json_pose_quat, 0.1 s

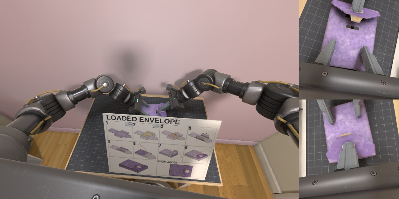R 536 -3 55, -11 62 -78, 98 18 0, 0. L 519 84 38, 11 -62 -78, -98 -18 0, 56. Base. Camera 122 11 672, 60 9 -80, 15 -99 0
{"right": {"position": [0.536, -0.003, 0.055], "rotation": [0.256, -0.604, -0.724, -0.212], "gripper": 0.000}, "left": {"position": [0.519, 0.084, 0.038], "rotation": [0.212, 0.724, -0.605, 0.256], "gripper": 0.056}, "base": [0.000, 0.000, 0.000]}

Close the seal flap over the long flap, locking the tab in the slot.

{"right": {"position": [0.536, -0.003, 0.046], "rotation": [0.252, -0.606, -0.725, -0.209]}, "left": {"position": [0.519, 0.085, 0.033], "rotation": [0.209, 0.725, -0.606, 0.253]}}
